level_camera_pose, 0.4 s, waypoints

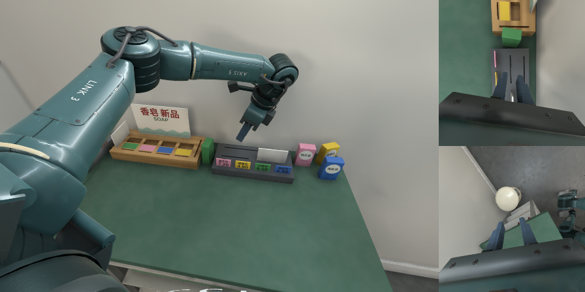R 436 300 144, 17 98 13, -51 20 -84, 32. L 68 355 476, -32 93 15, 40 0 92, 20. Base. Head 30 40. Camera 484, 0 64 77, 100 0 0
R609575286517598513449520416032 L517589369468593515540500592020 B500500500 E500500

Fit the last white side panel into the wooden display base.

L539595366465593507518500598020
